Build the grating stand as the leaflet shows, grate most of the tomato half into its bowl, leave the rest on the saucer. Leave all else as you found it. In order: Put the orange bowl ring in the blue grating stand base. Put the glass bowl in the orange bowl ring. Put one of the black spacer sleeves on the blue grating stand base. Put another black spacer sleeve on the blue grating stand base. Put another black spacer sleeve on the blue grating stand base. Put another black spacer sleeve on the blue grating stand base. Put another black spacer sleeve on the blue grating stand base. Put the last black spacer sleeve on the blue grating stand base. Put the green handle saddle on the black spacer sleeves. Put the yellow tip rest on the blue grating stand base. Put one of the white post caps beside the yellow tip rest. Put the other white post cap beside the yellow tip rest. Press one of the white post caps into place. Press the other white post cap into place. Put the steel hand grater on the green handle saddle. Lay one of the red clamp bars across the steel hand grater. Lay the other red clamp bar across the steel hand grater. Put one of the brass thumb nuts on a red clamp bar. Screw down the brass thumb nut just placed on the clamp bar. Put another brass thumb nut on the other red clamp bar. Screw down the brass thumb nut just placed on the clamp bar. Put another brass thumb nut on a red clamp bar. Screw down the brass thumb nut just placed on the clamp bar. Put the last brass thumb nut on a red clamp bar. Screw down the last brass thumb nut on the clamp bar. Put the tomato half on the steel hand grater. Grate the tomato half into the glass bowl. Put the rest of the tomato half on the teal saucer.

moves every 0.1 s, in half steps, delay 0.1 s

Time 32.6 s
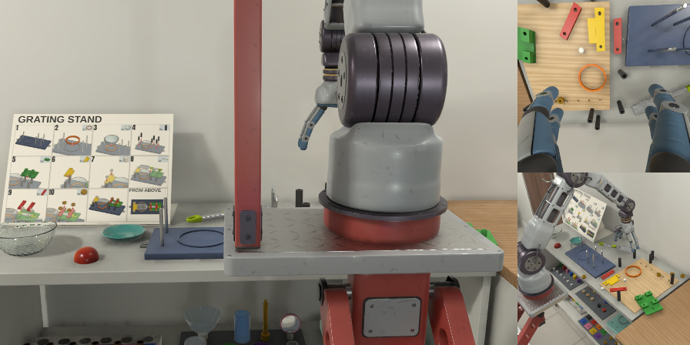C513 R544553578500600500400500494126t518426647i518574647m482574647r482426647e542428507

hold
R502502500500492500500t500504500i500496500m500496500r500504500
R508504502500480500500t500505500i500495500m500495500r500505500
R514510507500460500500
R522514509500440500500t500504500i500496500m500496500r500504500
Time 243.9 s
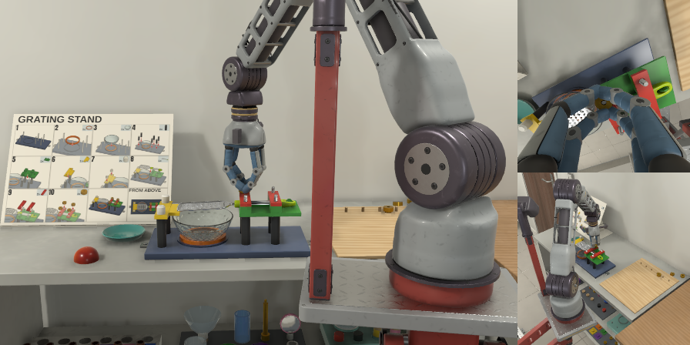C513 R491573556500600500589499454000t519491647i518497642m482510647r482503642e536450501

R500502500500534500500m500460474
Ri500476482
Rm500458473
hold
hold
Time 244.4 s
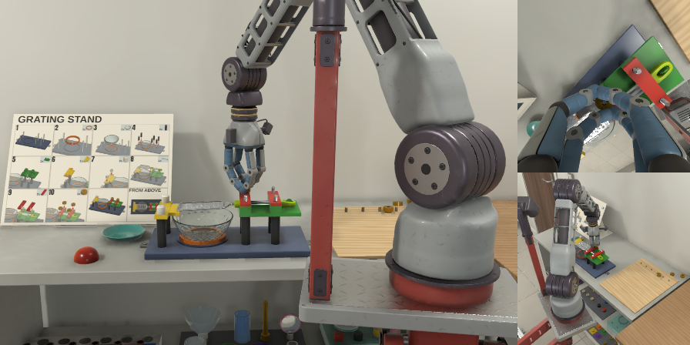C513 R491573556501600500576500435000t519489647i518496642m482513648r482506641e536450501

R502502500500502500500t499529483i500478483m500460474r500520483
R502502500500498500500t499519490i500491492m500472485r500508492
R502502500498496500500t499502497i500510502m500493496r500488502
R500502500498496500500t499493500i500522505m500505500r500476505
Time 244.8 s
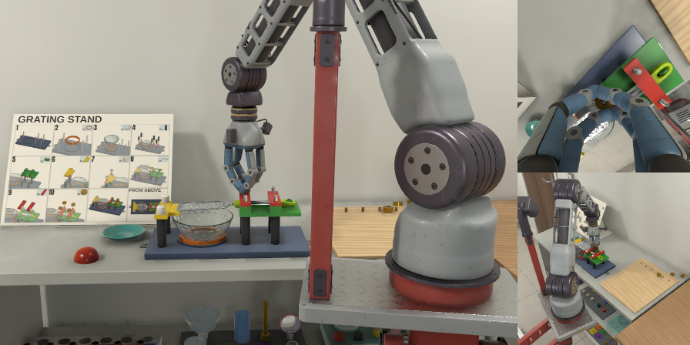C513 R491574556501600500578500437000t519488647i518496641m482513647r482505641e536450501

R500500500500498500500t499493500i500526506m500506500r500473506
Rt500495500i500531508r500470508
Rt500498500i500534510r500466509
Ri500538511m500501500r500463510
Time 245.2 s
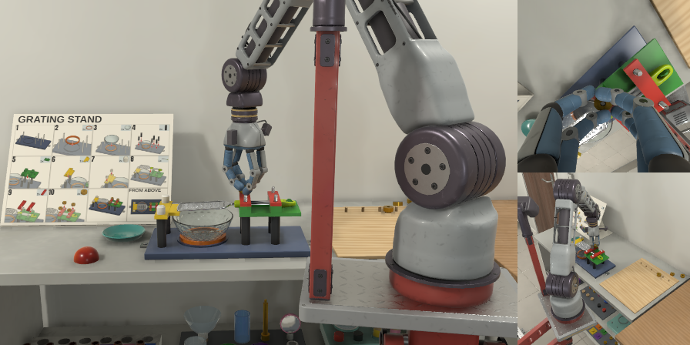C513 R491574556501600500579499439000t518481647i518497638m482518647r482503638e536450501

Rt500501500i500541512m500499500r500459511
Ri500546512r500455511
Rt500501500i500550512r500451511
Rt500501500i500554512r500448511
Ri500557511m500499499r500445509
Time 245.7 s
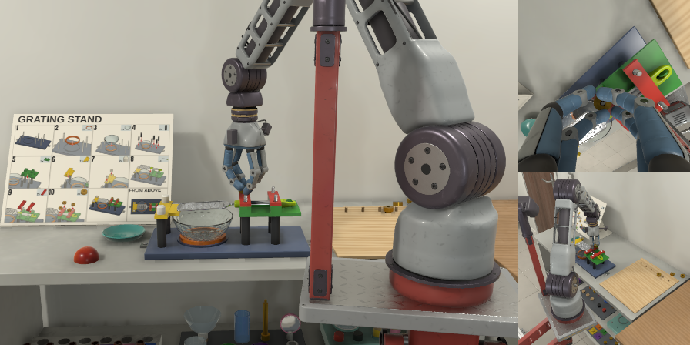C513 R491573556501600500580499439009t518482647i518507642m482518647r482495642e536450501

Ri500510501r500486501
R500500498500470500500t500501500i500478498r500520498
R500500500500428500500i500470497m500499500r500529498
R500500500500398500500i500478497r500523497
